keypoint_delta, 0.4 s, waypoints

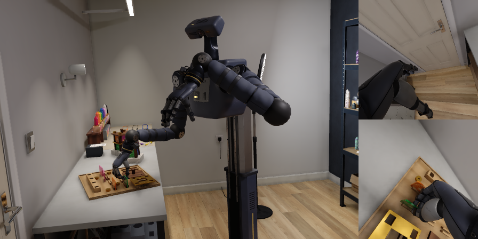R -325 566 1711, 17 98 12, -88 21 -42, 1, tips 15 35 125, 21 52 123, 5 51 121, -13 68 122, -28 70 109. L -13 189 1163, 0 100 0, 84 0 54, 96, tips 15 12 123, 21 -106 124, 4 -106 125, -13 -107 122, -28 -104 102. Base. Camera 625, -1 16 99, 100 6 0

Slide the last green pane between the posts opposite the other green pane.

R500492500496500498504498502t500508498i499495498m500495497l500500500 L500500500 B500500500
